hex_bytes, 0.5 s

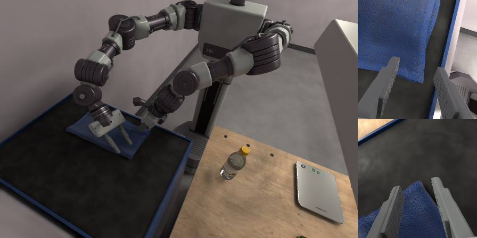R -157 552 313, 52 71 -48, -67 0 -74, 41. L -103 550 430, -47 86 18, 38 1 93, 51. Camera 613, 7 76 65, 100 -9 0

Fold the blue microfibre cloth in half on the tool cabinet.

6F47D598480F7FB80F9A274481D9D383E7F4822814
